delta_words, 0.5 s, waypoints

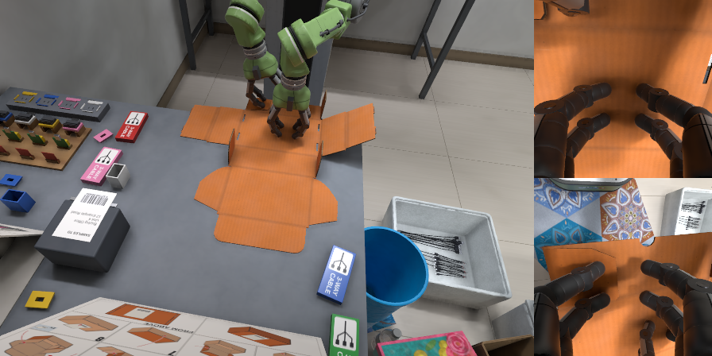R 31 608 772, 29 95 -6, 94 -30 -15, 35, tips 19 -25 146, 18 26 147, -18 26 146, -18 -22 144. L 78 616 657, 0 100 -1, 99 0 -15, 24, tips 18 20 147, 18 -20 147, -18 -21 147, -18 21 147. Base. Camera 634, 3 79 62, 100 -3 0

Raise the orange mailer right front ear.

R left 52 up 39 away 5 tipaway 9 tipright 3 open 1t500499500i500500500m500501500r500493504 L right 2 down 13 away 1 tipaway 1 open 10t499505502i500496501m500499501r500500501 B500500500
